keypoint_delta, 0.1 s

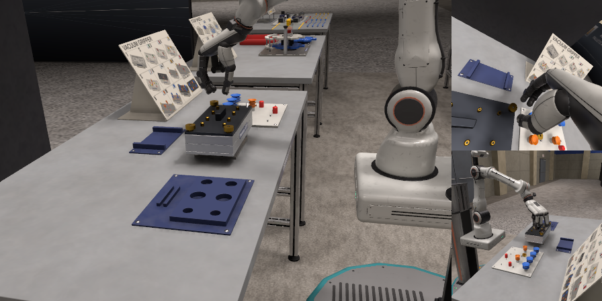R -37 330 1372, 1 100 1, -84 0 55, 31, tips 21 40 177, 34 93 178, 9 93 178, -14 57 94, -30 56 85. Base. Camera 468, -1 37 93, 100 4 0

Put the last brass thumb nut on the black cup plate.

R511498519500499507500499489t500500500i500500500m500500500r500500500l500500500 B500500500
